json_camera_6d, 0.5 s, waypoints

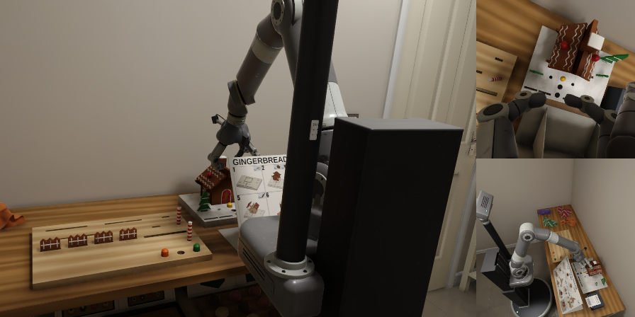R -39 25 1402, -18 82 54, 73 -25 64, 30, tips 0 -28 158, 30 125 157, 0 25 161, -30 125 157. Base. Camera 594, 7 -96 -26
{"arm": {"position": [-0.039, 0.025, 1.402], "rotation": [-0.660, -0.506, 0.555, 0.729, -0.253, 0.636], "gripper": 0.030, "thumb": [0.000, -0.028, 0.158], "index": [0.030, 0.125, 0.157], "middle": [0.000, 0.025, 0.161], "ring": [-0.030, 0.125, 0.157]}, "base": [0.000, 0.000, 0.000]}

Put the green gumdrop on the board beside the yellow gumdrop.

{"arm": {"position": [-0.073, 0.028, 1.344], "rotation": [-0.943, -0.285, 0.171, 0.265, -0.337, 0.903], "gripper": 0.030, "thumb": [0.000, -0.028, 0.159], "index": [0.030, 0.125, 0.157], "middle": [0.000, 0.026, 0.160], "ring": [-0.030, 0.125, 0.157]}, "base": [0.000, 0.000, 0.000]}
